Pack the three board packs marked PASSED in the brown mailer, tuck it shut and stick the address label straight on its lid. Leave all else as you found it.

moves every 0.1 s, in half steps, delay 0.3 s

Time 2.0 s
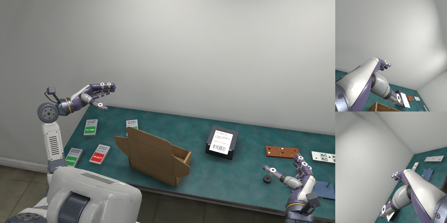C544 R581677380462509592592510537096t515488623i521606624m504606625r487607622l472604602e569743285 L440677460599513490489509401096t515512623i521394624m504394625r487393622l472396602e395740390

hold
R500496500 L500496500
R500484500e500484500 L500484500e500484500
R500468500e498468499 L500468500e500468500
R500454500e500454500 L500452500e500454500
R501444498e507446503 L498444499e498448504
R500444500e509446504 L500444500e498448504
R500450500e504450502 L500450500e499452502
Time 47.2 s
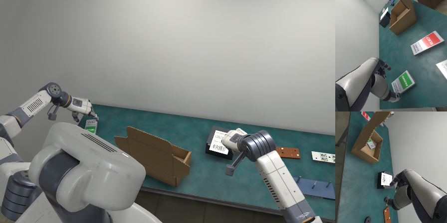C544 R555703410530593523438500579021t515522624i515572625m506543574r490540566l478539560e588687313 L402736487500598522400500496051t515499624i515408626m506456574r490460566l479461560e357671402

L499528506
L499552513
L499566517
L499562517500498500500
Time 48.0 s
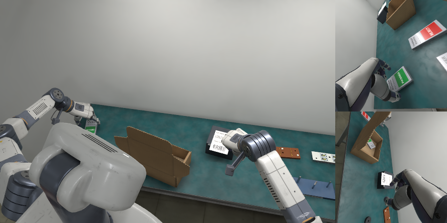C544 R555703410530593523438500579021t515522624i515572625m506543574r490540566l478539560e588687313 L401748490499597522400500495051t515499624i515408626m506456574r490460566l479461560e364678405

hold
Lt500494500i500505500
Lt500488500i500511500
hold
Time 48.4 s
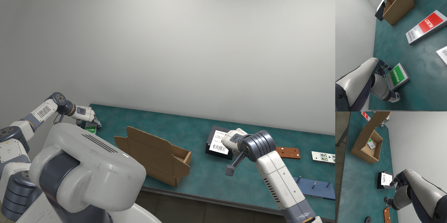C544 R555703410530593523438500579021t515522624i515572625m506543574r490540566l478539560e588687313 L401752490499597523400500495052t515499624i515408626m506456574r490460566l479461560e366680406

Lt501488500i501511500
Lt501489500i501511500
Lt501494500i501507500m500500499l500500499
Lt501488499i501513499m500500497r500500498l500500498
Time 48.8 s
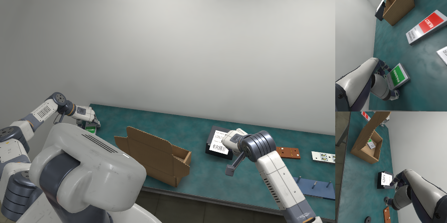C544 R555703410530593523438500579021t515522624i515572625m506543574r490540566l478539560e588687313 L401752491499597523400500495038t514489624i515417626m506456574r490460566l479461560e366680406

Lt502481497i502519497r500500497l501500497
Lt502482497i502519497m500500497r500500497
Lt502479496i502522496m500500497r500500497l501499497
Lm500500497r500500497
Lm500500497r500500497l500500498
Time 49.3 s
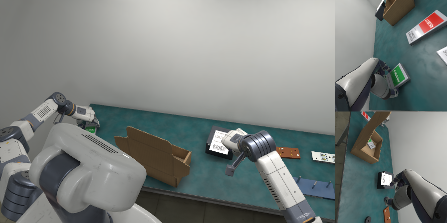C544 R555703410530593523438500579021t515522624i515572625m506543574r490540566l478539560e588687313 L401752491499597523400500495032t514485624i515420626m506456571r490460563l479461557e366680406

Lm500500497r500500497l500500498
hold
L500492500m500500497r500499498l500499498
L503468499499502502500
L512430492500508500500
L528392482500516500500i503522496m500499498r499499499l500499499
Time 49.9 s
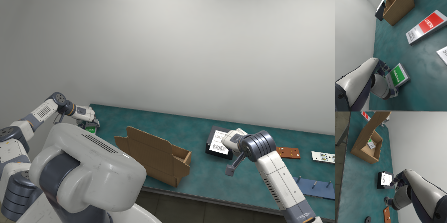C544 R555703410530593523438500579021t515522624i515572625m506543574r490540566l478539560e588687313 L401752491499597523400500495031t514484624i514420625m506456566r490460559l479460553e366680406

L545380467500526500500e470448494
L562392457500536500500
L580426446498548499500r500499499l500499499
L599460434498558499500
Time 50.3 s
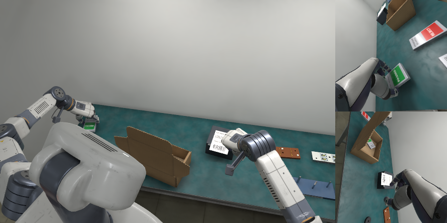C544 R555703410530593523438500579021t515522624i515572625m506543574r490540566l478539560e588687313 L405737488500597523400500502031t515484624i515420625m506456563r490459557l478459552e360673404

L611486426498564499500
L616500420498568499500
L618502419498568499500e549516532
L620504419500570500500e560516537
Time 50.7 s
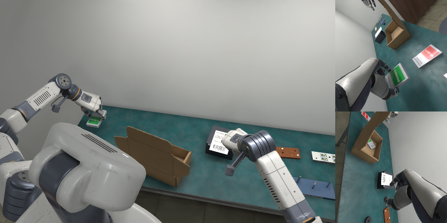C544 R555703410530593523438500579021t515522624i515572625m506543574r490540566l478539560e588687313 L421724477508597521406500535032t515484624i515420626m506455563r490458556l478458551e362671406

L619504421500568500500e572518540
L619504421498570499500e582522538
L620502419498570499500
L618504420498568499500
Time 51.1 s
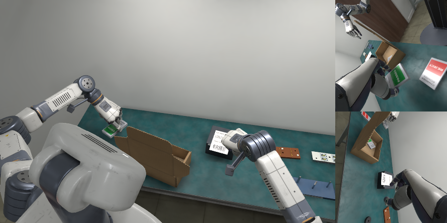C544 R555703410530593523438500579021t515522624i515572625m506543574r490540566l478539560e588687313 L444725461516597516431499573032t515484624i515420626m506455563r490458556l478458551e373675413

L614504423500564500500
L604504432500558500500
L576500450500544500500
L540500474
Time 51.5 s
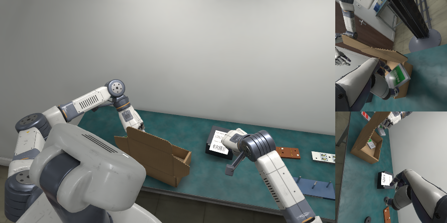C544 R555703410530593523438500579021t515522624i515572625m506543574r490540566l478539560e588688313 L467725445522597506471500596032t515484624i515420626m506455563r490458556l478458551e392679420

hold
L497500501500500500500
Le499492502
hold
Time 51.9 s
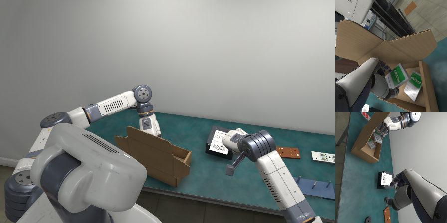C544 R555703410530593523438500579021t515522624i515572625m506543574r490540566l478539560e588688313 L480726437522597501496500600032t515484624i515420626m506455563r490458556l478458551e403680421

hold
L505538498
L511572496
L511598496
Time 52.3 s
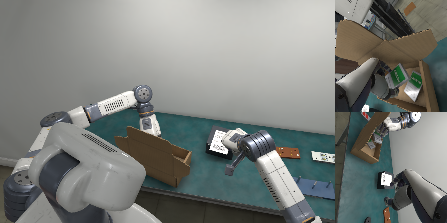C544 R555703410530593523438500579021t515522624i515572625m506543574r490540566l478539560e588687313 L480725437522597501496500600032t515484624i515420626m506455563r490458556l478458551e402679422

L504592500
L500572500
L500548500t501485498i501517498r500499500
L500522500t500495500i500506500
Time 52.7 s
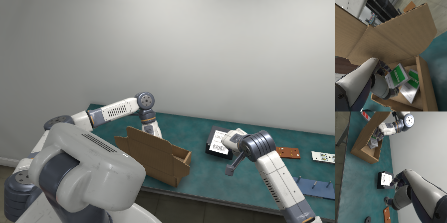C544 R555703410530593523438500579021t515522624i515572625m506543574r490540566l478539560e588687313 L482739436522597501496500600032t515485624i515420626m506455563r490458556l478458551e406686419

Lt500501500i500499500r500501500
L500502500t500503500i500497500r500501500
Lt500505500i500495500
Lt500509500i500492500m500501505r500500503l500502504
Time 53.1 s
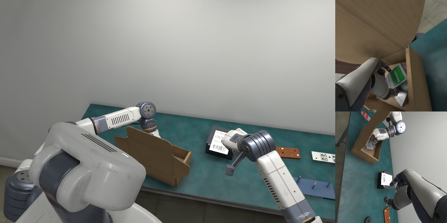C544 R555703410530593523438500579021t515522624i515572625m506543574r490540566l478539560e588687313 L482747436523597501496500600033t514485625i515420626m506455563r490457556l478458551e407688418

Lt501510500i500495500m500501506r500501504l500501503
Lt501508500i500498500m500500507r500501508l501502506
Lm500500506l500500503
Lt501502500m500500505l500500503
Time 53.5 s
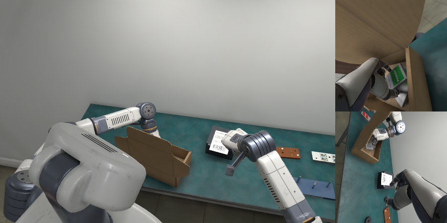C544 R555703410530593523438500579021t515522624i515572625m506543574r490540566l478539560e588687313 L482747436523597501496500600042t514492625i515413626m506456565r490459558l478459553e407688418

Lr500500502l500500502
Lm500500502
Lt501499500r500500501
Lt501498500l501500501
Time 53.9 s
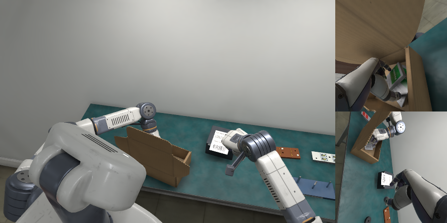C544 R555703410530593523438500579021t515522624i515572625m506543574r490540566l478539560e588687313 L482748436523597501496500600048t515497624i515412626m506456573r490460565l478460557e407688418

hold
Lt501497500l500501501
L500500500l500501501
L500492500t500496500i500503500
L500476500t500492500i500508500m500500498r500500498l501500498
L501450503t499500500i500499500m500500501r500500501l501500500e493476512
L501422503m500500501r500500501e491464516
L487414514500492500500t500508500i500491500m500500501r500500501l500500501e477462514
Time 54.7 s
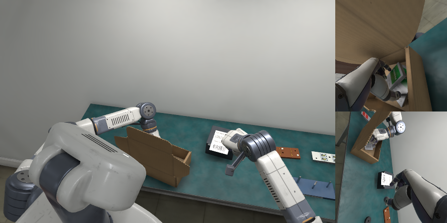C544 R555703410530593523438500579021t515522624i515572625m506543574r490540566l478539560e588687313 L482747436522597501496500600044t515494624i515413626m506456574r490460566l479461560e406688418

L460422531498480499500e454466506
L427444551498466499500
L399464567498452499500
L384482571499446502500
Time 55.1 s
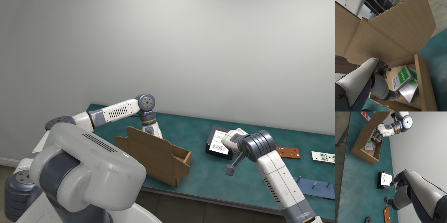C544 R555703410530593523438500579021t515522624i515572625m506543574r490540566l478539560e588687313 L480733438522597502493499600048t515496624i515410626m506456575r490460566l479461560e402681421

L376486570499442502500
L376490555500444500500e396474463
L374498534500444500500
L370508509502446501500
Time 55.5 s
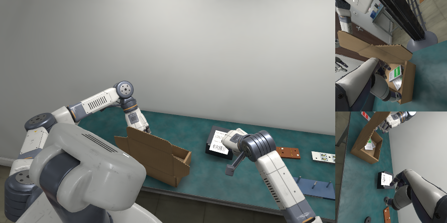C544 R555703410530593523438500579021t515522624i515572625m506543574r490540566l478539560e588687312 L461726451521598508462500593051t515498624i515408626m506456574r490460566l479461560e383678417

L367516485502448501500
L364522467500448500500
L366524457500450500500
L365526454500450500500
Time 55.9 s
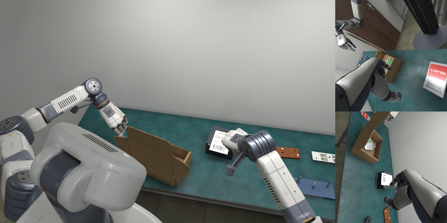C544 R555703410530593523438500579021t515522624i515572625m506543574r490540566l478539560e588687312 L436726457516598515431500572051t515498624i515408626m506456574r490460566l479461560e361672405

L365526454500450500500
L371526457500452500500
L382524460500456500500
L414516471500468500500
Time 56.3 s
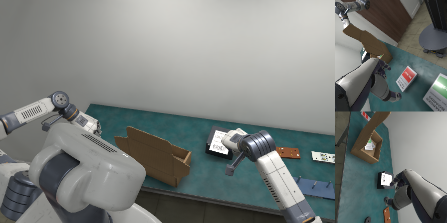C544 R555703410530593523438500579021t515522624i515572625m506543574r490540566l478539560e588687312 L410731449510597520411500545051t515498624i515408626m506456574r490460566l479461560e342656387

L456510485500484500500
L488504497
L500502500
hold
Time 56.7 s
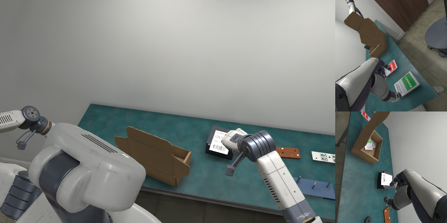C544 R555703410530593523438500579021t515522624i515572625m506543574r490540566l478539560e588687312 L389735442504597522402500520051t515498624i515408626m506456574r490460566l479461560e337642378

L502504501
L502526505
L502552510
L503564514
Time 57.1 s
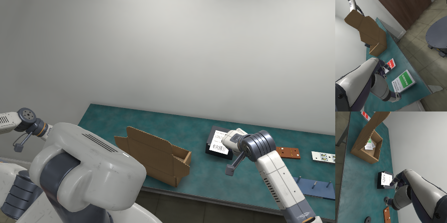C544 R555703410530593523438500579021t515522624i515572625m506543574r490540566l478539560e588687313 L389735442504597522402500520051t515498624i515408626m506456574r490460566l479461560e337642378

L503562514
L502554510
L501544507
L502526505
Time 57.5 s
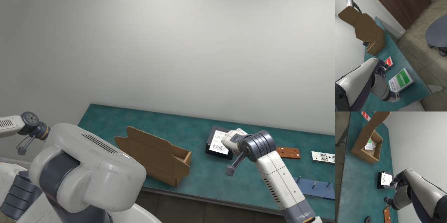C544 R555703410530593523438500579021t515522624i515572625m506543574r490540566l478539560e588687313 L389744444504597522402500520051t515498624i515408626m506456574r490460566l479461560e339650382

hold
hold
Lt500494500i500504500
Lt500488500i500510500
